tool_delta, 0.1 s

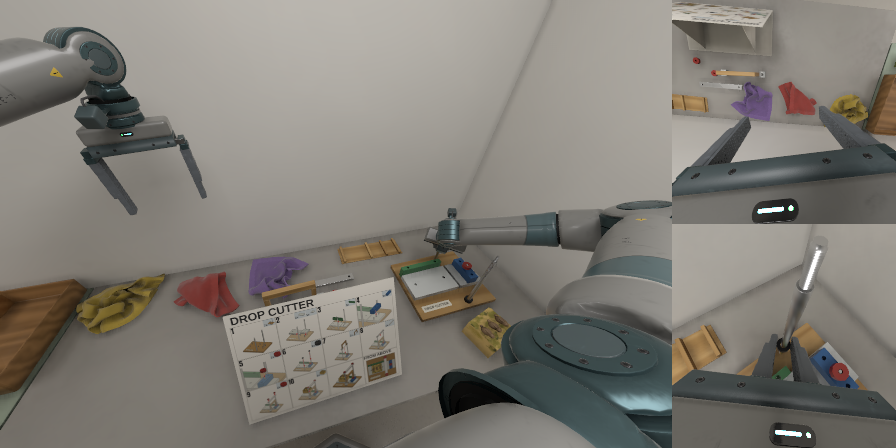R 420 652 631, 31 79 53, 87 0 -50, 25. L -379 285 424, 0 100 0, -89 0 -46, 128. Base. Camera 1570, 0 65 76, 100 0 0

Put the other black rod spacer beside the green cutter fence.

R474500532500500500486 L500500500 B500500500
